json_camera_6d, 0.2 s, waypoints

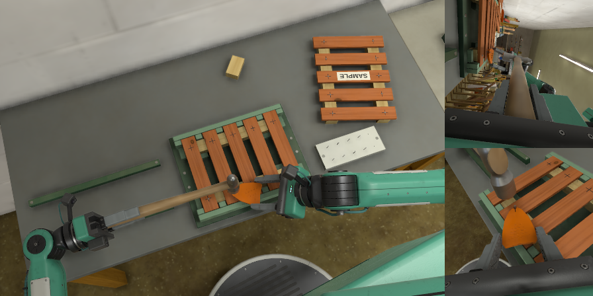R 88 109 1021, -75 10 66, 16 -93 32, 55. L -189 145 931, 94 -33 4, -7 -31 -95, 32. Base. Camera 1060, 0 -34 -94
{"right": {"position": [0.088, 0.109, 1.021], "rotation": [-0.645, -0.349, -0.680, 0.164, -0.932, 0.323], "gripper": 0.055}, "left": {"position": [-0.189, 0.145, 0.931], "rotation": [-0.327, -0.890, 0.319, -0.069, -0.314, -0.947], "gripper": 0.032}, "base": [0.000, 0.000, 0.000]}

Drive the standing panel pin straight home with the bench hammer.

{"right": {"position": [0.088, 0.109, 1.021], "rotation": [-0.645, -0.349, -0.680, 0.164, -0.932, 0.322], "gripper": 0.045}, "left": {"position": [-0.189, 0.145, 0.929], "rotation": [-0.327, -0.889, 0.320, -0.095, -0.306, -0.947], "gripper": 0.000}, "base": [0.000, 0.000, 0.000]}
